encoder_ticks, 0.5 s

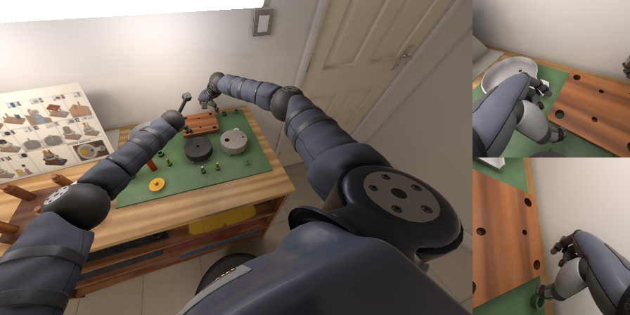R joints 80 31 -88 45 74 -41 -14, 779 -327 65, 16 -32 -93, 89 46 0, 42, tips 15 8 125, 15 86 126, 6 44 75, -10 40 66, -22 39 60. L joints 72 -10 -81 47 29 -60 106, 708 -150 67, 23 -45 -86, -89 -45 0, 42, tips 15 -8 124, 15 -86 126, 6 -44 74, -10 -40 66, -21 -39 60. Torso joints 707. Base. Head -34 52. Camera 113 -42 552, 52 -35 -78, -56 -83 0
2961,2403,1043,2560,2890,1577,1887,42,15,8,125,15,86,126,6,44,75,-10,40,66,-22,39,60,2868,1934,1131,2586,2375,1368,3252,42,15,-8,124,15,-86,126,6,-44,74,-10,-40,66,-21,-39,60,707,0,0,2048,1664,2635

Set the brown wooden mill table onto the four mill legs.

2927,2386,1046,2527,2887,1615,1885,42,15,8,125,15,86,126,6,44,74,-10,40,67,-21,39,60,2859,1916,1070,2531,2396,1425,3287,42,15,-8,124,15,-87,126,6,-44,75,-10,-40,67,-21,-40,60,707,0,0,2048,1664,2634
